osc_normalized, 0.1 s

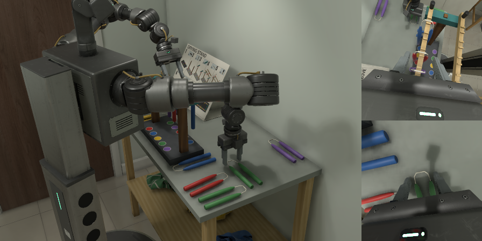R 415 -358 26, 0 -1 -100, 96 -28 0, 58. L 427 -25 293, -18 -62 -76, -96 28 0, 58. Base. Camera -570 -1146 904, 59 65 -48, 72 -69 -4

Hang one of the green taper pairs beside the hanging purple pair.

[-0.001, 0.001, -0.018, 0.003, -0.004, -0.007, -0.06, 0.041, 0.128, 0.062, 0.040, -0.006, 0.092, -0.06, 0.000, 0.000, 0.000]
